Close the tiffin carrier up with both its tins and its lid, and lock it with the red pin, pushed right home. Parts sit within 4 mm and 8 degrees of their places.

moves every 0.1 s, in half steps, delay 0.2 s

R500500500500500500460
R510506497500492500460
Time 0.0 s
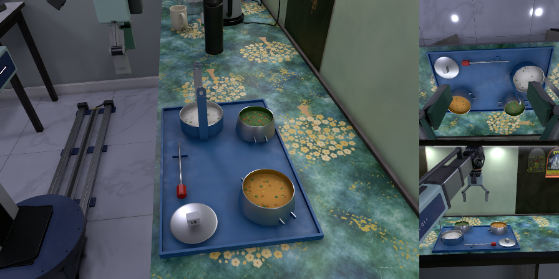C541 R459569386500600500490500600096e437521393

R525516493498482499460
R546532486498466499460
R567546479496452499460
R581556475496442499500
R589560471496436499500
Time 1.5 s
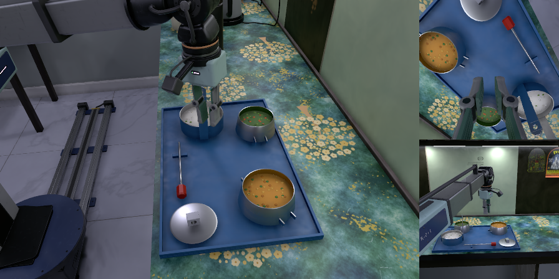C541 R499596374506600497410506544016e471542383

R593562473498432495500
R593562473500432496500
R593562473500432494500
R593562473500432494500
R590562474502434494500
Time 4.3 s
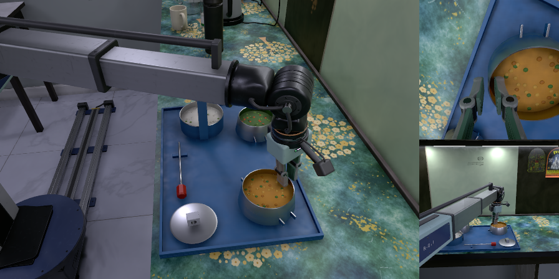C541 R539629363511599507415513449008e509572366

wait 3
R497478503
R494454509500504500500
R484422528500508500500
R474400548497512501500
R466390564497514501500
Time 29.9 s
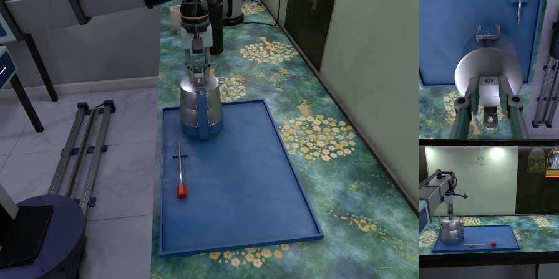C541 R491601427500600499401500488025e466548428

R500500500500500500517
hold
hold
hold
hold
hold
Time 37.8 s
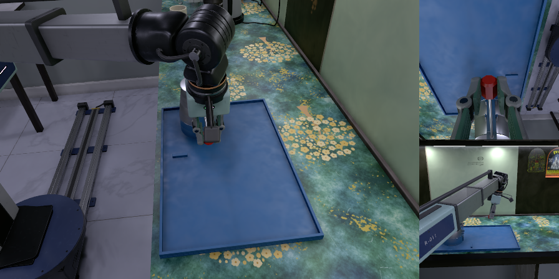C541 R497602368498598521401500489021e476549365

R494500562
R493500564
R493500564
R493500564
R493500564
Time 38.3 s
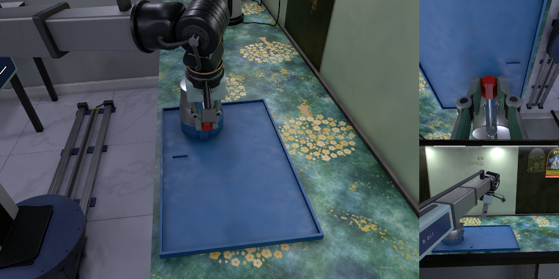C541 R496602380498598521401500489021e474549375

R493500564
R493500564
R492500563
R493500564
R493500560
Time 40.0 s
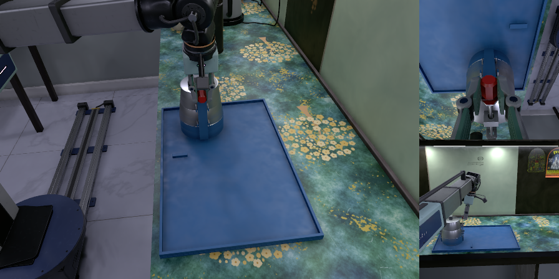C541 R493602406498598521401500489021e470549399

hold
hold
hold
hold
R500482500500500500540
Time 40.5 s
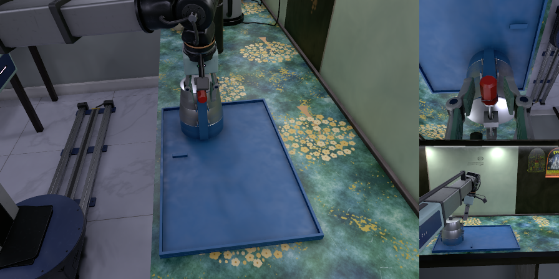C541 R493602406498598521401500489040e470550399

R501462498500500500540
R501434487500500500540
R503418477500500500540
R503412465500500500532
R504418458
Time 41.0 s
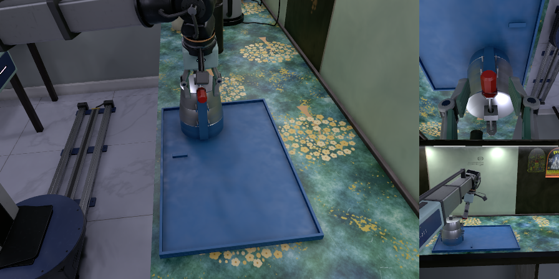C541 R493598405498598521401500489064e470546398

R505434461
R502452468
R501472481
hold
hold
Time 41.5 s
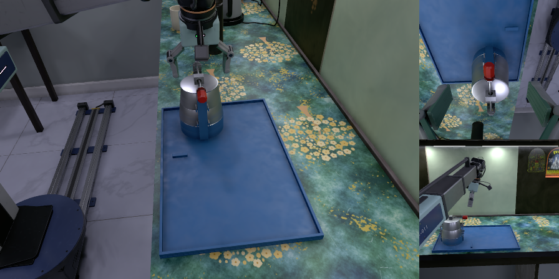C541 R494583398498598521401500489096e472532392

hold
hold
hold
hold
hold
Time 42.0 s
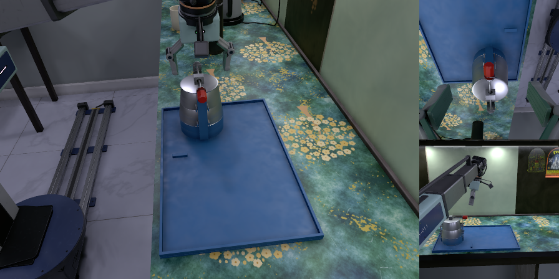C541 R494581397498598521401500489096e472531391

hold
hold
hold
hold
hold
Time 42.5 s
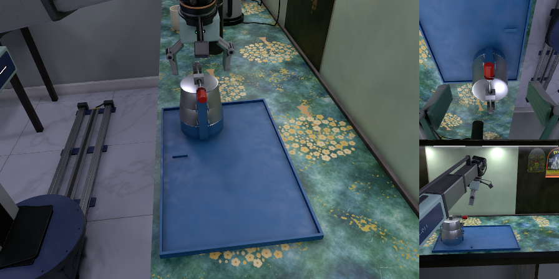C541 R494581397498598521401500489096e472531391

done
